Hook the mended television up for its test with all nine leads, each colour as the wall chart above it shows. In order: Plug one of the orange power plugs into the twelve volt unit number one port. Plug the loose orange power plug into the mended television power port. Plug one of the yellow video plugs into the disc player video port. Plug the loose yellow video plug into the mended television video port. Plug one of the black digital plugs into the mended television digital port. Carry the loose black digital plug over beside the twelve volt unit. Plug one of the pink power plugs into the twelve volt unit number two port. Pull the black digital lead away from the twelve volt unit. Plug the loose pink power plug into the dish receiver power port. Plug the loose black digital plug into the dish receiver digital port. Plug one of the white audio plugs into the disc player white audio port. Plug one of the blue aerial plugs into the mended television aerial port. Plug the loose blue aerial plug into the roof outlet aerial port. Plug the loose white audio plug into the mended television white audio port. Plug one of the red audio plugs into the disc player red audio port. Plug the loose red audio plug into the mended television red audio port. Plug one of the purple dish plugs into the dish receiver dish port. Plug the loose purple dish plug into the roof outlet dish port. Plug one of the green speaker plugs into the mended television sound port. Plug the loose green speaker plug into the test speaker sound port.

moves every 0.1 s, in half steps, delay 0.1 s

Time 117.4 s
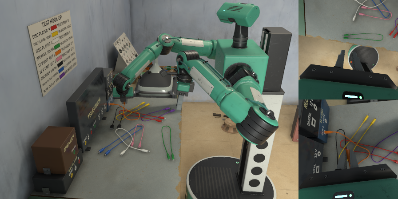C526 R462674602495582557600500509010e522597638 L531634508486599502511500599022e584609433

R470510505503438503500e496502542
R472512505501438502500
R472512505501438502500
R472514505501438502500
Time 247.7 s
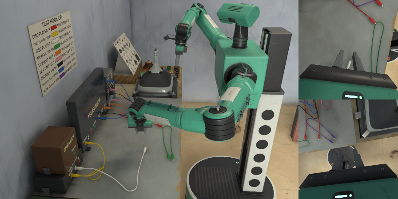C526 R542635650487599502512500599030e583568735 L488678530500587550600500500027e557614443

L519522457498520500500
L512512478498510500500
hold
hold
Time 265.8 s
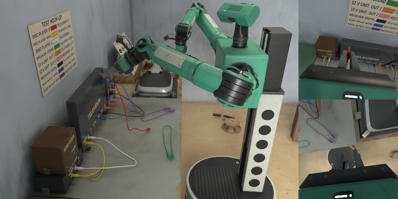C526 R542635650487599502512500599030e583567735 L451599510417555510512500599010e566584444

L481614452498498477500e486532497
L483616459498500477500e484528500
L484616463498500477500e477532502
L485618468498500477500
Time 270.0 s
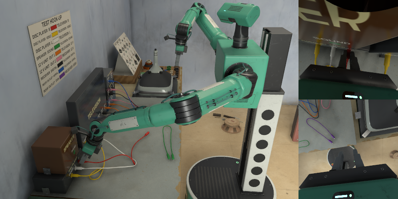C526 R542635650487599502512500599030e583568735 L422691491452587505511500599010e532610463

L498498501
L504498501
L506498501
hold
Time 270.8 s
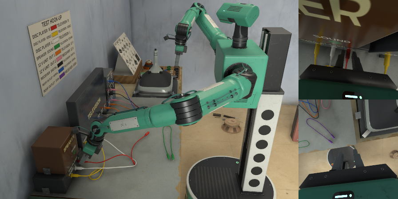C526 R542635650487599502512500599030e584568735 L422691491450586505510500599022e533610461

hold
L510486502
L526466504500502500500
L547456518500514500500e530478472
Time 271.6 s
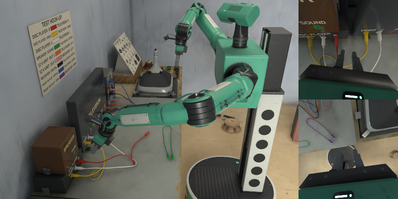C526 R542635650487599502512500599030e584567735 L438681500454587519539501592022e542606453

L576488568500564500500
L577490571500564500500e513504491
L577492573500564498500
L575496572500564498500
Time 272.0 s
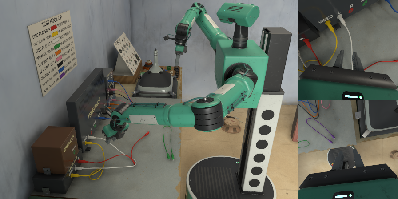C526 R542635650487599502512500599030e584567735 L454679515468587538577501563025e549608448

L575498572502564499500
L575500572502562500503
L575500572500562500500e480502514
L575502572500562500500e472500520
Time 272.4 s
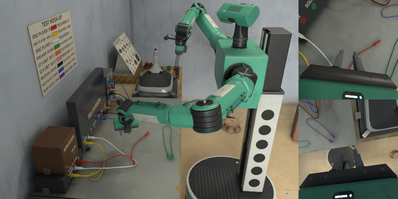C526 R542635650487599502512500599030e584568735 L470679531489587549598501521028e548610448

L573504572500562500500e467502525
L573508570500562498500e459504533
L572510569500562498500
L563512561500554500500
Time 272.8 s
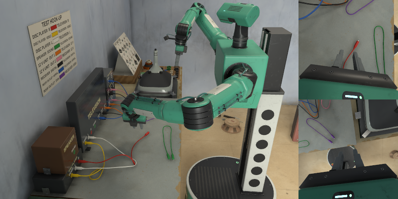C526 R542635650487599502512500599030e583567735 L486681547513587548596500473028e541610454

L549514545500542500500
L531508526500526500500
L514504510
hold
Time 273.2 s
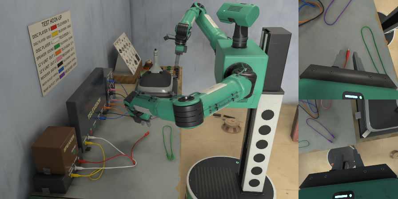C526 R542635651487599502512500599030e584567735 L495683555526587542585500448028e534612460

hold
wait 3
L500498498
hold
hold
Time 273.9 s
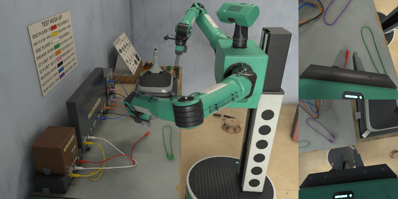C526 R542635651487599502512500599030e584567735 L494684555526587543586500448028e534612460

hold
L504524501500502500500
L504548499500504500500e489520510
L504556499500504500500e489520512
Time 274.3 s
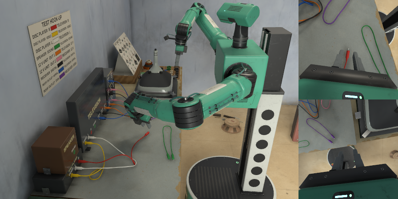C526 R542635651487599502512500599030e584567735 L495687555526587542585500447028e534613460

L502550499e489516512
L504536499
L502520500500500500500
L502508500
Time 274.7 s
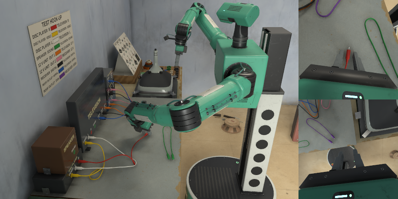C526 R542635651487599502512500599030e583567735 L495697555527587542584500446028e532617462

L502504500500500500472
hold
hold
hold
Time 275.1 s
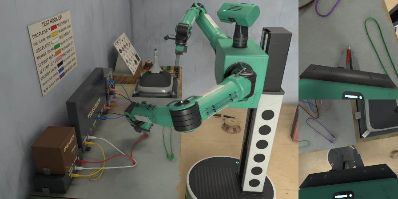C526 R542635651487599502512500599030e583567735 L495697555527586542584500446011e532617462

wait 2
L498478500500496500500
L494450499500488500500
L484426496500470500500
L473416491500452500500e530462472
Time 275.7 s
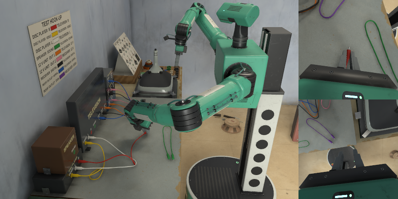C526 R542635651487599502512500599030e583567735 L494694555526586543586500448011e533616460

L462420487500442500500e529458476
L454428485500440500500
L447438483500438500500
L439448479500438500500
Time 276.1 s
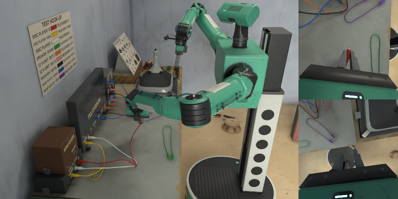C526 R542635651487599502512500599030e584567735 L486676552506587550599500489011e540608455

L433460477498438500500
L428472476498438500500e496472507
L424484475500438502500
L422496475500438502500
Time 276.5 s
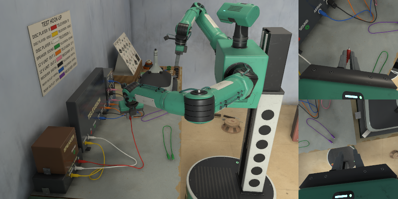C526 R542635650487599502512500599030e584567735 L473667547486587547595499530011e542602454

L421510476500438500500
L423518479500438500500e467484533
L429530480498436500500
L432538483498436501500
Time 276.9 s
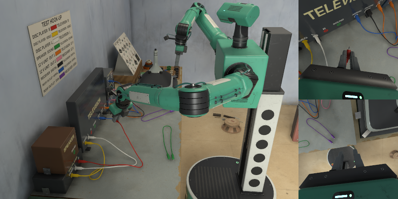C526 R542635650487599502512500599030e583567735 L453669541464587534567499574011e537599459

L437548487500438502500
L445552489500442500500e451510556
L461546492500452500500e458506552
L474534498500466500500e470510538
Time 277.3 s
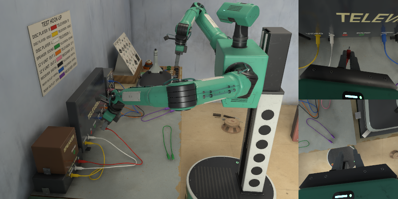C526 R542635651487599502512500599030e583567735 L439679538453587513526499596011e528599469

L490518500500482500500
hold
hold
hold
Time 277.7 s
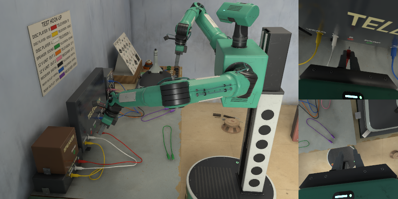C526 R542635651487599502512500599030e583567735 L435683537451587506510499599011e524601474

L502498500
L494498501498500500500
L481496502
L477496502
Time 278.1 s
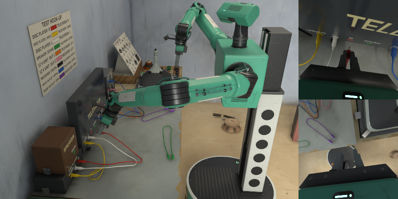C526 R542635651487599502512500599030e583567735 L434683537451587505511500599011e523601474

L483498502
L487498501
L489496501
L491496502
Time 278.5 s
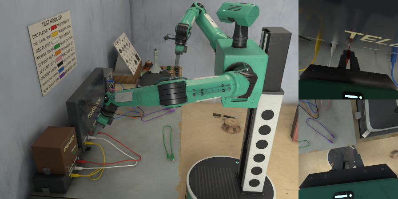C526 R542635651487599502512500599030e583567735 L430683538452587505510500599011e521602477

L491498502
L491498502
hold
hold
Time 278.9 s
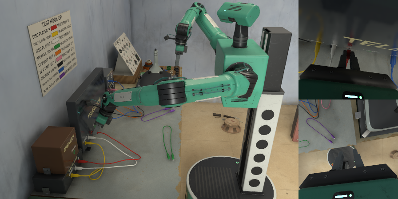C526 R542635651487599502512500599030e583567735 L429683538452588505510500599011e521602478

L489498501
L483498502
L481498503
L479498503
L481498503
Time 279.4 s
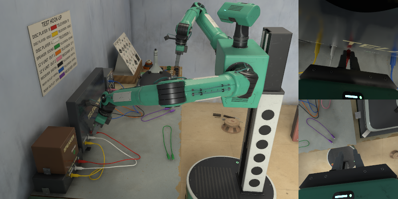C526 R542635650486599502512500599030e583567735 L428683538453588505510500599011e520603480

L485498502
L489498501
L496498501
L500498500
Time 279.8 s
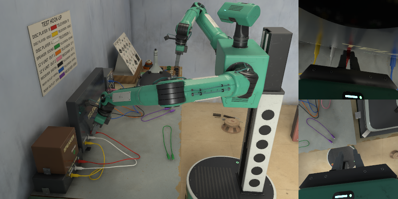C526 R542635650487599502512500599030e583567735 L427683538453588505510500599011e520603480

L504498501e500494502
L504498501
hold
L504498501
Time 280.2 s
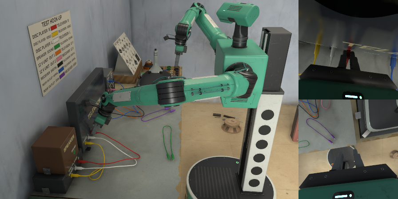C526 R542635651487599502512500599030e583567735 L427683538451587505510500599011e520602479

hold
L504498501500500500511
hold
hold
hold
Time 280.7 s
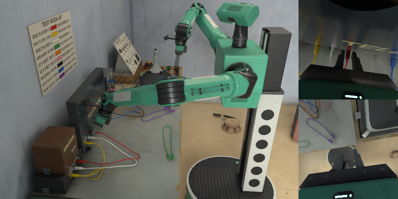C526 R542635651487599502512500599030e584567735 L427683538451587505510500599022e520602479

R500502498500502500500 L504494499
R496514491500510502500 L517476498
R490528481499522504500 L534456494
R489536477501540506500 L560446484499500496500
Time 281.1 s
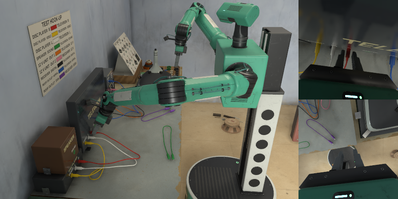C526 R541637650486599502515500599030e582567734 L429681538451587505510500599022e521600478

R489536477502556507500e451466449 L579444478500500492500e543466453
R489536477504562509500e447462440 L591446475500500490500e547468450
R489536477504562509500e445466433 L594448472499500489500e552476449
R489538479504562507500e442472428 L595452472499500489500e554482449
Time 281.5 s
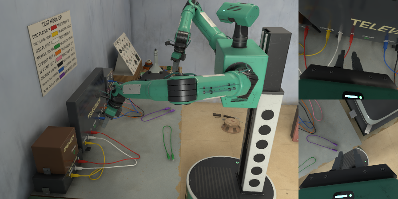C526 R538645645483598510551500586030e572560724 L444669534455589505510500599022e531593467

R487536478505562505500e440476425 L595454472499500487500e553486451
R489536479507564506500e441482422 L597456473497500487500e555490454
R489538479507564506500e443490422 L597458473497500489500e557496454
R489538479507562504500e446498425 L598458471499500489500e559500455
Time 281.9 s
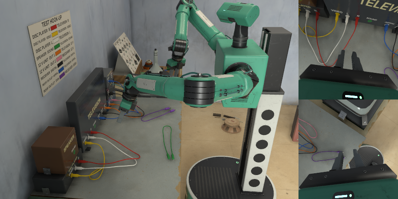C526 R535653640487596523585499552030e559554707 L465659528462593504511500599022e544590456

R490536481507562504500e447504429 L598458471499500487500e560504457
R490536481508562502500e450512434 L600458471499500487500e559510461
R490538481508562500500e453518439 L599458473499500487500e561514463
R490538481508562500500e458524446 L599460473499500487500e560520465
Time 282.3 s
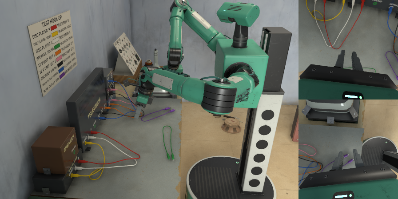C526 R533662635498594533600499507030e548555691 L486651522470595503511500599022e558591446

R490538481508562500500e460528453 L600460471497500487500e557524469
R490538481507562498500e463532460 L600460471497500489500e557528471
R490538481507562496500 L599460473499500489500
R490538481507562496500e464554489 L599462473499500487500
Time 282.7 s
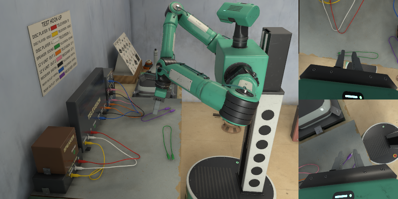C526 R530671631517592536592499460030e539560680 L508642515477597502511500599022e572597438

R490540483505562495500e463568507 L593464474497500487500
R491540485505562495500e466576522 L575468479499500489500
R493538486506558493500e471574526 L555476487498500493500
R495532488503546495500 L531488493499500496500
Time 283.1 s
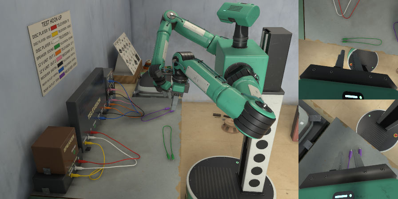C526 R528679626536589529563500422030e532574680 L527635510484599502511500599022e583605434

R498522493501534496500
R499510498500518498500
R500502500
hold
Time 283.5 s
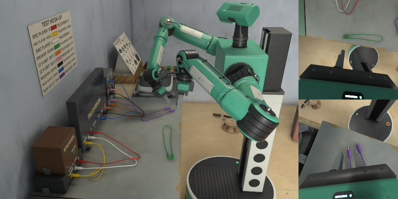C526 R527685624546586520540500408030e529581683 L530633509486599501511500599022e585607433

hold
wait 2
L503496503
hold
hold
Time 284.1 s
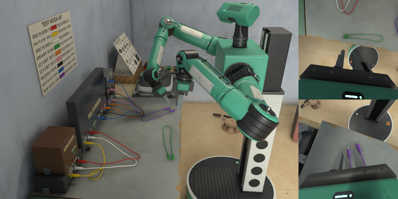C526 R527685624546586520540500408030e529581683 L530633509486599501511500599022e584607433

L503498503
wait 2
R503524503500502500500e492536515
R505548505e487558519
R504554507500502500500
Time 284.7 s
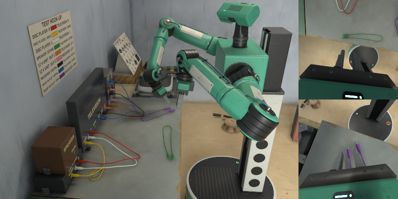C526 R527687624546587520540500408030e528584684 L531633509486599501511500599022e584607433

R503546505
R502532500
R502518500
R502508500
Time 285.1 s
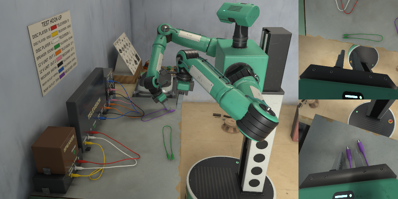C526 R527697625547586519539500408030e526593684 L531633509486599501511500599022e584607433

hold
R502502500500502500470
hold
hold
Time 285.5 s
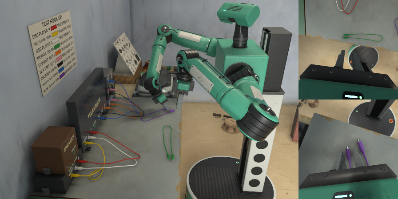C526 R527698625547586519538500408022e526593684 L531633509486599501511500599022e584607433

hold
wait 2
R499474504498494501500
R496444507500486502500
R487420511500468500500
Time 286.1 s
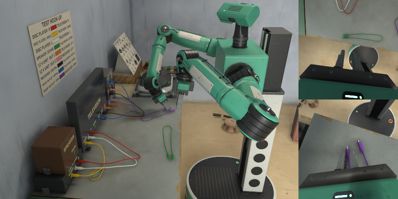C526 R527696625546587519540499408012e526592685 L531633509486599501511500599022e584607433

R476410515500450500500
R467410519500440500500e515444483
R461416523502436500500
R454424526502436500500
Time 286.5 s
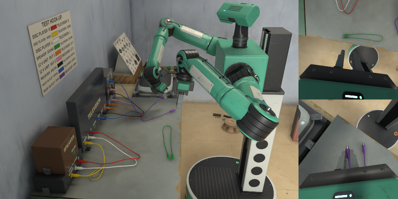C526 R521678628537587533568499427012e530581684 L531633509486599501511500599022e584607433

R448430528500436500500
R440436533500436500500
R433444537500436502500
R429454538500434502500e518478519
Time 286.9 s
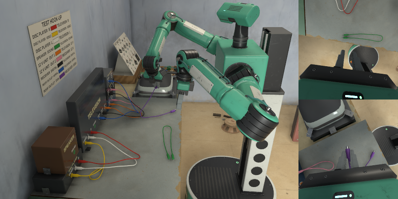C526 R509662634517587546595499468012e534572685 L531633509486599501511500599022e584607433

R426460540501434502500
R424470541502436500500
R420480540500436500500
R418492541500434500500
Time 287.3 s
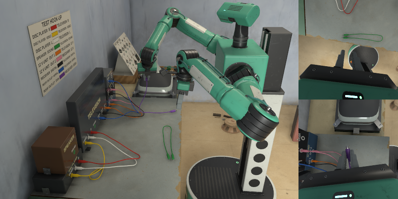C526 R492654642492587548599500517012e538569691 L531633509486599501511500599022e584607433

R418502541500434502500
R420514540500436502500e512522542
R421524536500436500500
R424534533500434500500
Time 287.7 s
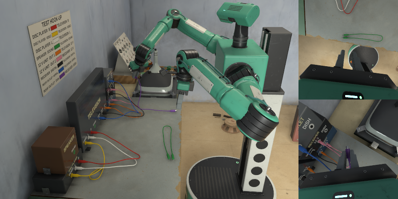C526 R474655651470587538579500561012e541573700 L531633509486599501511500599022e584607433

R428544532500434502500
R433556529500434502500
R442560525500438500500
R457554516500450500500
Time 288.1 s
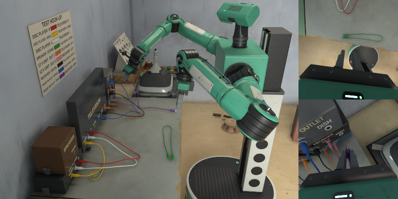C526 R457664657456587519540500592012e542583710 L531633509486599501511500599022e584607433

R473540508498464501500e497532512
R489520503498480501500
R500506502500494500500
hold
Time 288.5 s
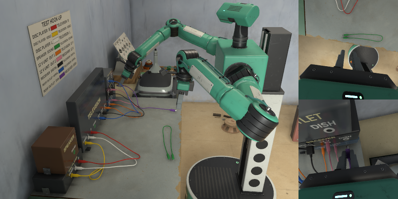C526 R450673659452587506513500599012e542590713 L531633509486599501511500599022e584607433

hold
hold
hold
R489500503499500498500
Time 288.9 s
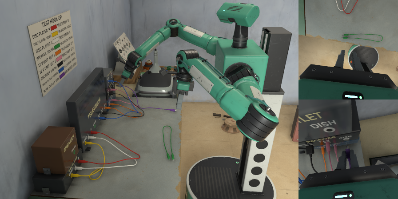C526 R450673659452588506512500599012e542590713 L531633509486599501511500599022e584607433

R478502505
R479502503499500498500
R485500502
R489498503
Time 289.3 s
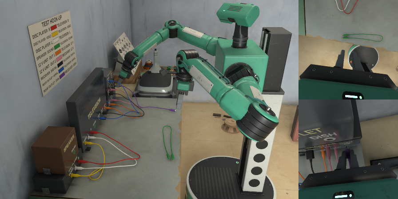C526 R446674660454589505512501599012e540591711 L531633509486599501511500599022e584607433

R491498504
R491498504
R489496503
hold
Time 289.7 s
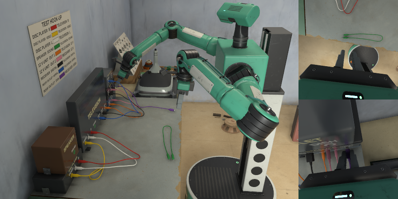C526 R444674660454589505512501599012e539592710 L531633509486599501511500599022e584607433

hold
hold
R487498503
R483498504
R478498505
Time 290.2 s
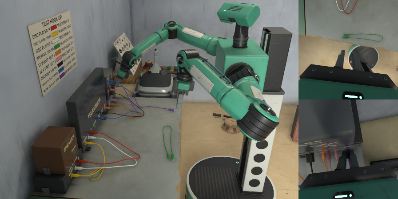C526 R444674660455589505512500599012e538593710 L531633509486599501511500599022e584607433

R476498504
R481498503
hold
R489498503
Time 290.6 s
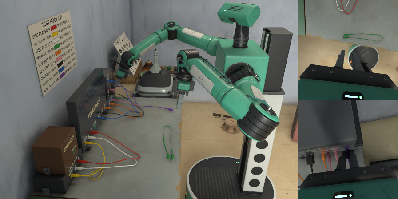C526 R442674660456590505512500599012e537593709 L531633509486599501511500599022e584607433

R495498503
R501498502
R506498499
hold
